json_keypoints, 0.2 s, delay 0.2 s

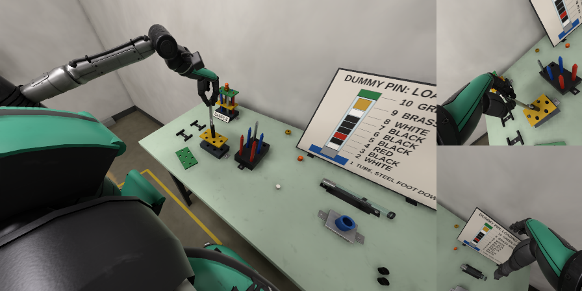R 564 -88 1315, 0 0 -100, 100 0 0, 96, tips 15 -12 123, 21 106 124, 4 106 125, -13 107 122, -28 104 102. L 435 375 1069, 0 0 -100, -99 15 0, 1, tips 16 -39 123, 24 -55 125, 6 -56 125, -10 -43 56, -22 -42 51. Base. Head 39 43. Camera 101 52 1340, 51 45 -73, 62 -78 -5
{"right": {"points": [564.4, -87.6, 1434.5, 506.0, -87.6, 1314.7, 622.0, -87.6, 1314.4], "thumb": [14.9, -12.0, 123.1], "index": [21.1, 105.6, 124.2], "middle": [3.9, 106.3, 125.3], "ring": [-12.5, 106.7, 121.6], "little": [-28.2, 104.4, 102.2]}, "left": {"points": [435.1, 375.5, 1189.1, 424.7, 377.1, 1069.1, 445.8, 373.8, 1069.2], "thumb": [15.9, -39.0, 123.4], "index": [24.5, -54.5, 125.0], "middle": [6.4, -56.2, 125.0], "ring": [-10.0, -43.0, 55.7], "little": [-21.8, -41.7, 50.9]}, "base": [0.0, 0.0, 0.000], "head": [0.675, 0.756]}

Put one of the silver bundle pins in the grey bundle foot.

{"right": {"points": [564.1, -87.8, 1434.1, 505.7, -87.8, 1314.3, 621.7, -87.8, 1313.9]}, "left": {"points": [434.1, 375.2, 1170.3, 424.8, 376.6, 1050.2, 444.5, 373.6, 1050.3], "thumb": [17.2, -56.2, 116.3], "index": [21.8, -46.3, 122.1], "middle": [6.0, -47.1, 121.1], "ring": [-10.2, -43.3, 55.5], "little": [-21.4, -41.7, 50.9]}, "base": [0.1, 0.0, 0.000]}
